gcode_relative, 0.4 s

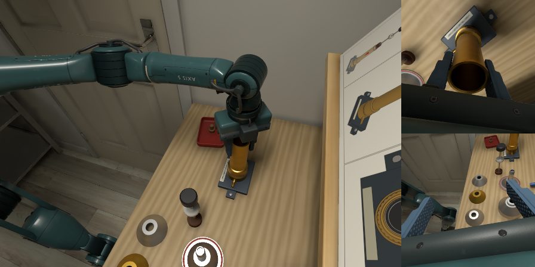R 443 -90 281, -22 88 -41, 97 26 4, 110. L 570 426 136, 0 -1 -100, 82 57 0, 46. Base. Camera 625 95 591, -28 58 -77, 94 35 -7

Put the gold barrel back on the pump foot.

T2 G91 G1 X0.7 Y-0.2 Z0.7 A0.2 B0.3 C-47.6 S34.9
